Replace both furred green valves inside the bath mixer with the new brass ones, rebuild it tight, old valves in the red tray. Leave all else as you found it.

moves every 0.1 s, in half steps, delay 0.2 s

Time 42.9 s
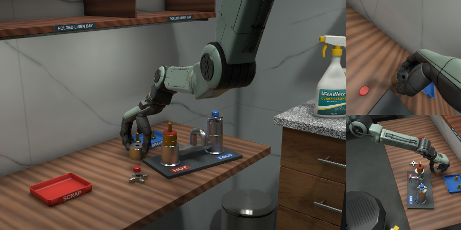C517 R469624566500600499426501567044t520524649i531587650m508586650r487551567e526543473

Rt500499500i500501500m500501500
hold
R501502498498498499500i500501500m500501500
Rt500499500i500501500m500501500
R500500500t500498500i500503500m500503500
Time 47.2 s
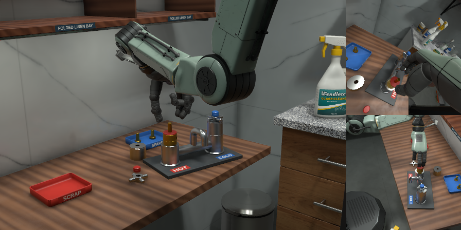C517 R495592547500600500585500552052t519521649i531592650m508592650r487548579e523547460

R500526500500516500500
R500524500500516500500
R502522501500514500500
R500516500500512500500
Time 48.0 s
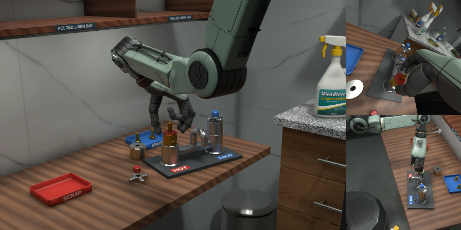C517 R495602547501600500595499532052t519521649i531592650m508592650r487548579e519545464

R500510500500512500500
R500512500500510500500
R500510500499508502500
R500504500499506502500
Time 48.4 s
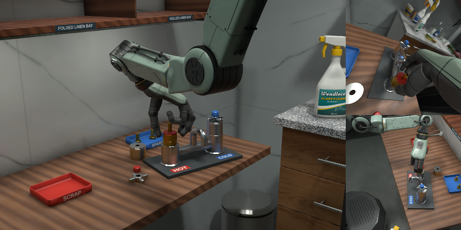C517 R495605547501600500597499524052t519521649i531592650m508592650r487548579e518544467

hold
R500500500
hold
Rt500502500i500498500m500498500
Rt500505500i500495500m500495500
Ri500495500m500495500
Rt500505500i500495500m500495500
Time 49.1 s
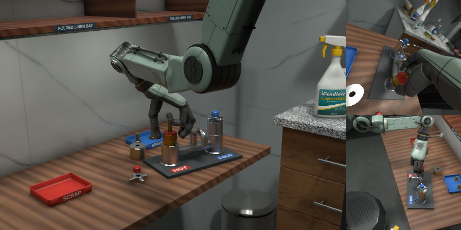C517 R495606547500600499598500521051t519521649i531591650m508591650r487548579e517543468

Rt500504500i500495500m500495500
Rt500504500i500495500m500495500
Rt500499500i500495500m500495500
Rt500499500i500495500m500495500
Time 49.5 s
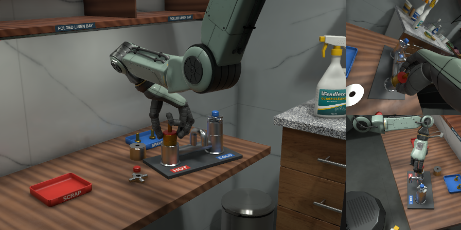C517 R495606547500600499598500521039t519527649i531585650m508585650r487548579e517543468

Rt500501500i500499500m500499500
Rt502522495i499490497m500491496r500500499
Rt504541486i497481494m499483492r500500496
Rt507553475i496474490m499475488
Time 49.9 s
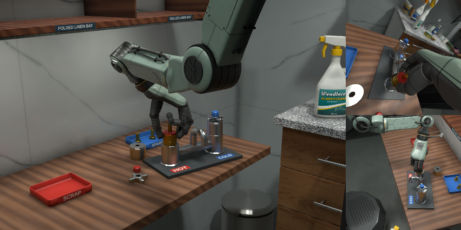C517 R495606547500600499598500521035t519526649i531581650m508581650r487548579e517543468

R500500500501498498500t507551476r500500496
R500498500500480500500t507551476i497472489m498474488r500500497
R502498501502460501500r500500497
R502500501502442501500r500501497
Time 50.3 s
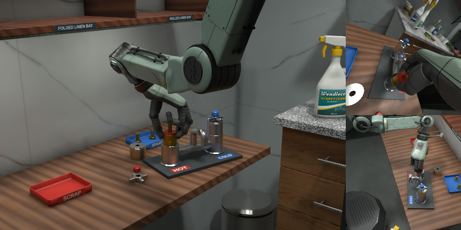C517 R495606547501600500597499524030t520531648i531580650m509580649r487548575e517543468

R503500499500428500500
R502498501500420500500t500550476i494473490m503478489r500501497
R499498502502420501500
R499500502502426501500t497551476r500501497
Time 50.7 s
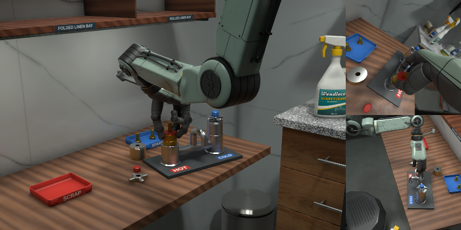C517 R495606547500600499576500565027t527531648i533579650m504576649r487549571e525548457

R499500502502430501500
R502500501502434501500
R502500501502438501500t502550476i494474490m500475488r500502499
R502500501500442500500
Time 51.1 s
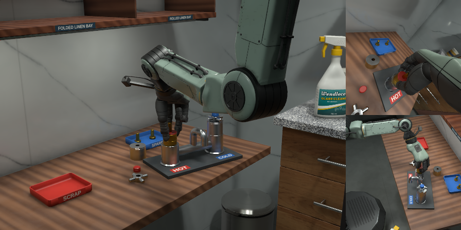C517 R495606547501600500529500596029t520531648i533578650m507580649r487550568e535551446

R502500501499446502500
R503500502499448502500
R503500502500448500500
R503500502500448500500
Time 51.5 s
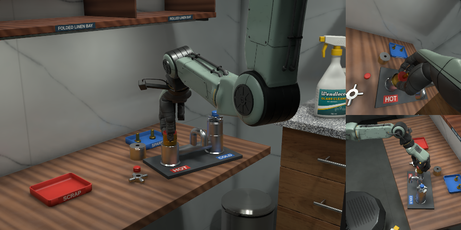C517 R495606547500600500485500599029t520531648i533578650m506580649r487552567e540552440

R503500502499448502500
R503500502499448502500
R502500501497446501500
R501500503498444499500
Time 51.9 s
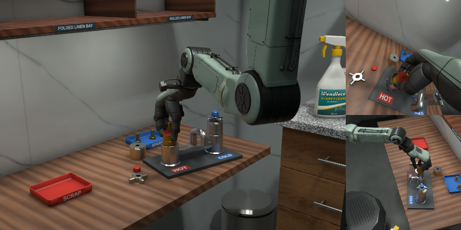C517 R495606547500600501447500585029t520531648i533579650m506580649r487552567e540552441

R501500503500440500500
R501500503497436501500
R502500504497432501500
R501500503497428501500
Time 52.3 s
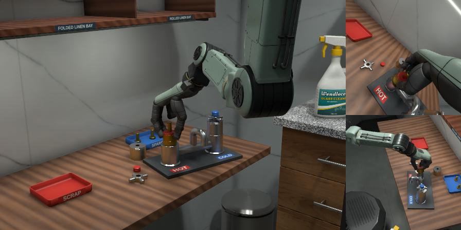C517 R495606547500600501416500554029t519532648i533579650m506580649r487552567e540551448

R501500503498424499500
R501500503498420499500
R501500503496420499500
R501500503497422498500
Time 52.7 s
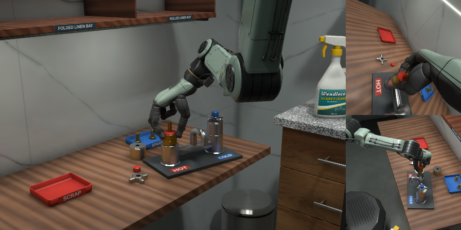C517 R495606547500600501400500501029t519532648i533579650m506580649r487552567e538548464

R499500502498422499500
R499500502498420499500i494473489m500474488
R499498502497424498500
R499498502497438498500
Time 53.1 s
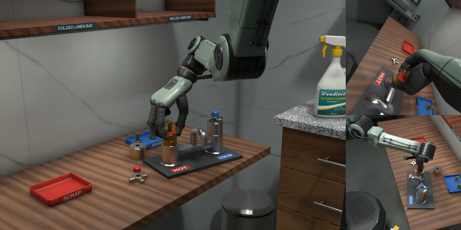C517 R495606547499600501417500444029t519532648i533579650m506580649r487552567e534540482

R497498501498454499500
R497498501498476499500
hold
R497498501501498498500
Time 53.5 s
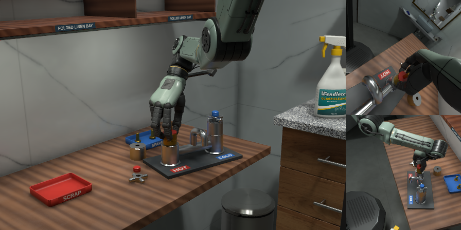C517 R495606547499600500448500415029t519532648i531579650m504579649r487552567e528532494

hold
hold
R497500501498502499500t501539486i497479493m502478491
Rt500514497i499493498m501493498
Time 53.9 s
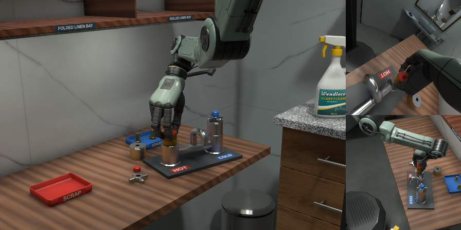C517 R495606547500600501449500414029t519532648i531579650m504579649r487552567e527531495

Rt500499500i500501500m499500500
R497500501500502500500m500501500
Ri499501500
R498500499498506499500t499500500m500501500
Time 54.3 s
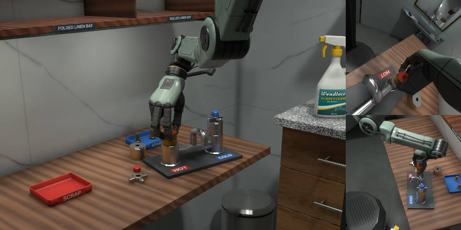C517 R495606547500600500448500414032t520529649i532581650m504581650r487552567e527531495

R500498500498522499500t499498500i499502500m500503500
R500500500500540500500t499494500i499506500m501507500r500498503
R501500498500558500500t500492500i499509500m502508500r500497507
R501500498500572500500t500496500i500508500m503505500r500497508
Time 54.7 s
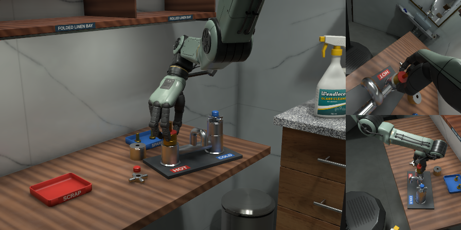C517 R495606547500600500438500421037t519528649i531584650m504583650r487552567e528532493

R501500498500576500500i500502500r500498507
R499500497500578500500t500501500i500498500m502499500r500499505
R499500497502578501500t500501500i500497500r500500504
R499500497502578501500
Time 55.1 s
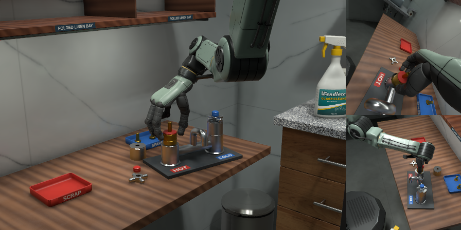C517 R495606547501600500406501465049t519522649i531591650m507589650r487548576e535541481

R501502498502578501500
R500502500502578501500
R500502500500574500500
R500500500500568500500
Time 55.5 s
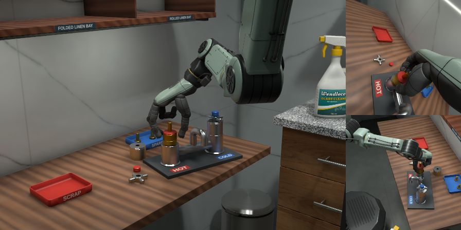C517 R495606547500600500403500524046t519523649i531589650m508588650r487548579e539548462

R498500499501564498500
R499502497501558498500
R499502497503556499500
R500502500503554499500
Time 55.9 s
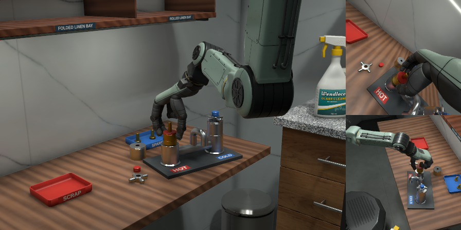C517 R495605547500600499428501569046t519523649i531589650m508588650r487548580e540551448

R500500500501552498500
R500500500500552500500
R498502499500552500500
R498502499501552498500
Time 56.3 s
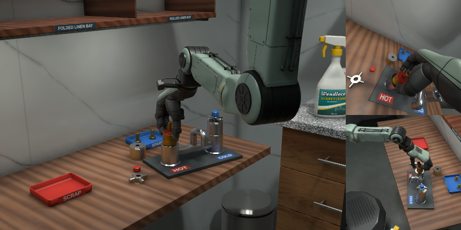C517 R495605547500600500462500593046t519523649i531589650m508588650r487548580e540552441

R500500500501552498500
R500500500500552500500
R498500499500556500500
R497500501500560500500
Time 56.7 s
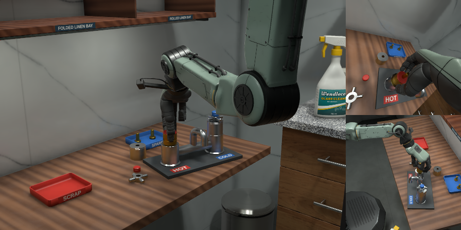C517 R495606547500600500502500600046t519523649i531589650m508588650r487548580e540552440

R499500502500564500500
R500500500498568499500
R500500500498574499500
R499500502498578499500
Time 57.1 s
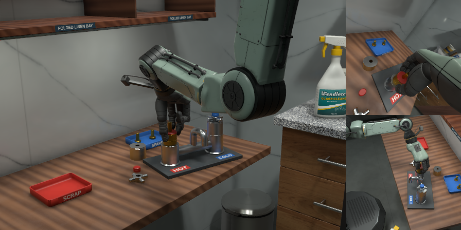C517 R495606547500600501547500588046t519523649i531589650m508588650r487548580e535551446

R497500501497578501500
R500500500497574501500
R500500500498560499500
R500500500498544499500
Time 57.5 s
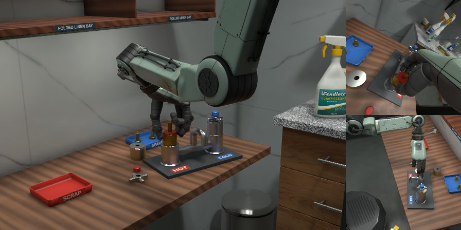C517 R495606547500600501588500547046t519523649i531589650m508588650r487548580e524548459

R500500500497524501500
hold
hold
Rt500501500i500498500m500498500
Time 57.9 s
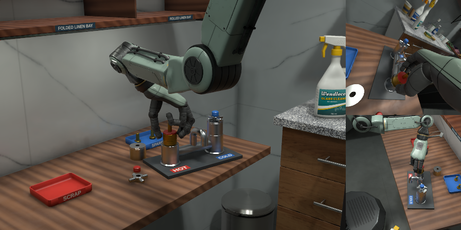C517 R495606547500600500598500521046t519523649i531589650m508588650r487548580e517543468

Rt500505500i500495500m500495500
R500500500500498500500i500495500
Rt500505500i500495500m500495500
Rt500499500i500495500m500495500
Ri500495500m500495500
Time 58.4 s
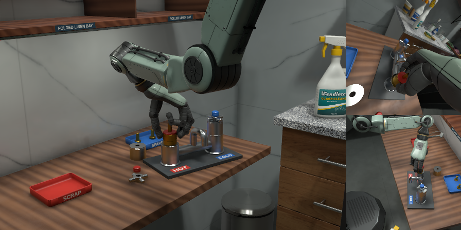C517 R495606547500600500598500521039t519526649i531585650m508584650r487548580e517543468

R500500500500498500500t500501500i500499500m500499500
R498500499500494500500t502522495i499492498m500492497r500500498
R498500499500480500500t504542486i498482494m499483493r500500496
R500500500500460500500t506553476i497474490m499476488
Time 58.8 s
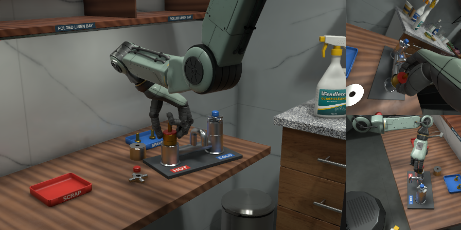C517 R495606547500600500598500522036t519525649i531581650m508581650r487548580e518543468

R500500500500442500500t506551477r500500496
R500500500502428501500t506552476i496473490m499474488r500500497
R502500501502422501500r500500497
R500500500500424500500r500501497
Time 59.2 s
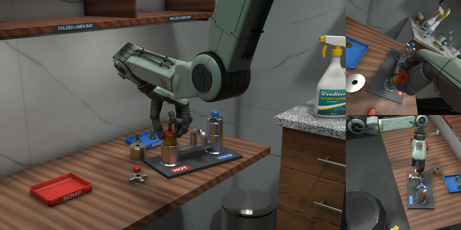C517 R495606547500600499587500549031t520530648i531580650m509580649r487549575e522547461

R500500500500428500500
R500500500502430501500t507552476r500501497
R500500500502434501500
R500500500502440501500r500501497
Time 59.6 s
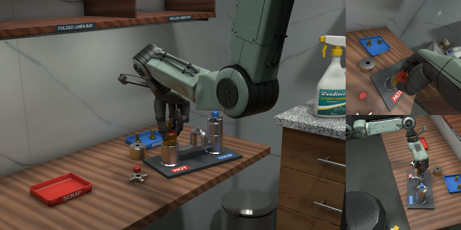C517 R495606547500600499546501589031t519530648i531580650m510580649r487549571e533551448

R500500500500444500500
R500500500500446500500
R500500500502446501500r499501499
R500500500502448501500
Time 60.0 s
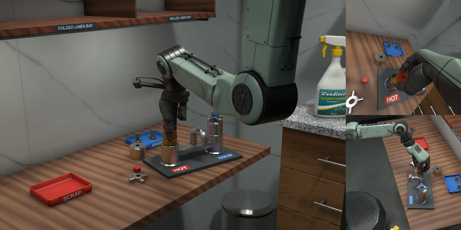C517 R495606547500600499500501600031t520530648i531580650m510580649r487550568e539552441

R500500500500448500500
R500500500500448500500
R500500500500448500500
R500500500500446500500
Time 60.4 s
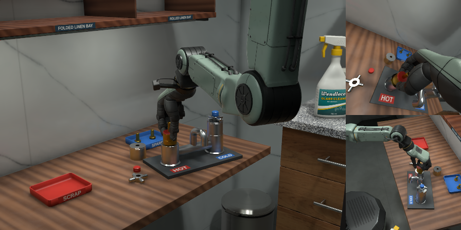C517 R495606547500600500460500592031t520530648i531580650m510580649r486551567e540552441

R501500498500442500500
R501500498500440500500
R501500498500436500500
R501500498500432500500
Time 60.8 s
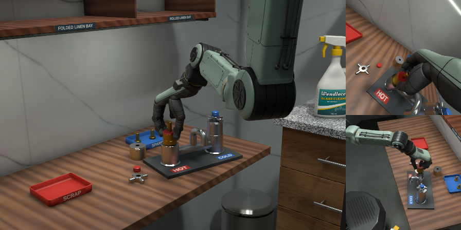C517 R495606547500600500426500567031t520530648i531580650m510580649r486551567e540552447

R501500498500428500500
R501500498498424499500
R501500498498424499500
R501500498497424501500
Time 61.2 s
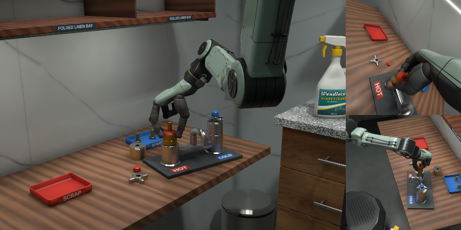C517 R495606547500600501402500522031t520530648i531580650m510580650r486551567e539549460

R501500498498422499500
R501500498500422500500
R501500498500422500500
R503500499498424499500
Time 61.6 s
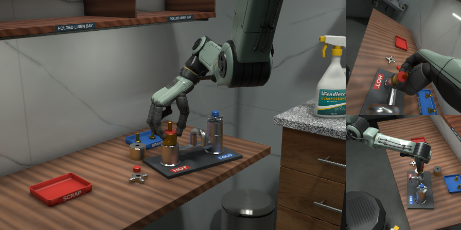C517 R495606547500600500407500463031t520530648i531580650m510580649r486551567e535542479

R502500501498438499500
R503500499500458500500
R501500498500478500500
hold
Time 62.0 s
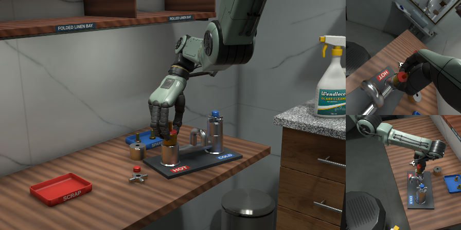C517 R495605547500600500440500420031t520530648i531580650m510580649r486551567e529533493

hold
Rt505541484i498479493m497479491
Rt502515497i499493499m499493498
R503500499500502500500t500499500i499500500m501500500
R503500499500504500500i499501500m501501500
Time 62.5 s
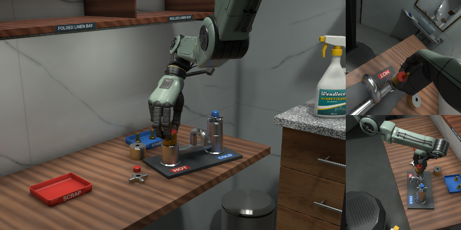C517 R495605547500600500449500414032t520530648i531580650m509580650r486551567e527531495

hold
R502500501500506500500t501500500i500501500m500500499
R499500502500522500500t501498500i500503500m500502500
R500500500501540498500t501494500i500507500m500506500r500499503
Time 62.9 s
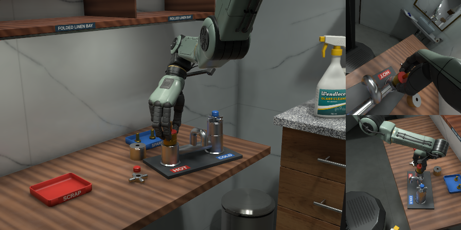C517 R495605547500600500447500415036t519527649i531582650m510583650r486551567e527531495

R500500500502558501500t500494500i500508500m499508500r500499506
R500500500502572501500t500497500i500504500m498506500r500499507
R500500500500578500500t500501500m498501500r501499507
R498500499502578501500i500499500m499498500r501499506
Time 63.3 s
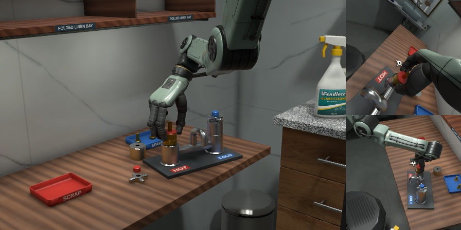C517 R495605547500600500421500438049t520522649i531590650m510590650r486550572e531536489

R500500500502578501500r501499505
R500500500502578501500r500499503
R501500498502578501500
R501500498502578501500
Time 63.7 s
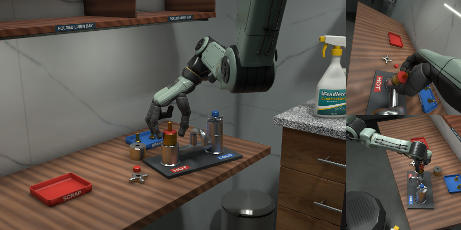C517 R495605547501600499400500494047t520523649i531589650m508589650r487549579e537545472

R500500500503574499500
R498502499503570499500
R498502499502564501500
R499500502500560500500
